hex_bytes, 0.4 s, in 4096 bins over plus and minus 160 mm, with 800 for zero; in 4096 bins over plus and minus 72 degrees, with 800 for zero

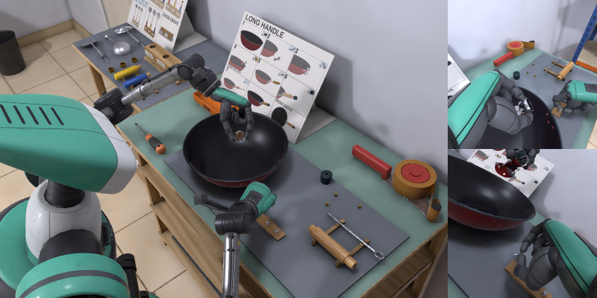R 11 894 740, 6 92 40, 52 -37 77, 0, tips 18 35 106, 19 55 108, 7 45 64, -10 42 58, -22 41 52. L -17 758 866, 6 82 -57, -99 1 -10, 12, tips 15 -27 124, 15 -64 125, 7 -45 63, -10 -42 56, -22 -42 51. Base. Camera 952, -5 68 73, 100 8 0

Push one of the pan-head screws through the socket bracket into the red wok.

89880C7E26F9A509EDFFF800800800800800800800800800800800800800800800800800800800800800FFF800800800800800800800800800800800800800800800800800800
